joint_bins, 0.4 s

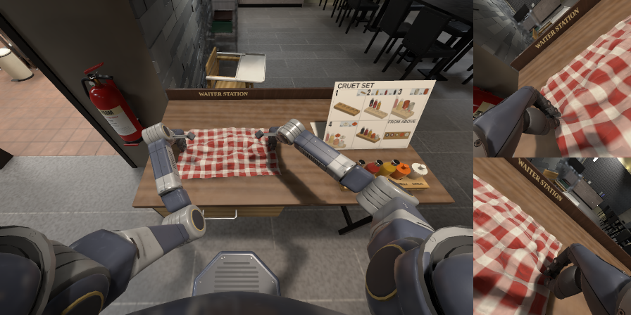R joints 36 55 -82 73 31 -57 41, 617 -164 833, 0 0 -100, 100 3 0, 0, tips 15 33 124, 24 46 124, 6 47 125, -10 43 56, -22 42 51. L joints -21 34 44 76 -10 -67 -22, 604 250 832, 0 0 -100, -100 -3 0, 0, tips 15 -39 125, 24 -49 125, 5 -49 125, -10 -42 56, -22 -42 51. Torso joints 601. Base. Head 0 54. Camera 108 0 1451, 58 0 -81, 0 -100 0

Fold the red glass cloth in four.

131 140 133 142 139 112 127 0 128 128 128 128 128 128 128 128 128 128 128 128 128 128 128 130 138 124 140 122 107 128 0 128 128 128 128 128 128 128 128 128 128 128 128 128 128 128 128 128 128 128 128 128
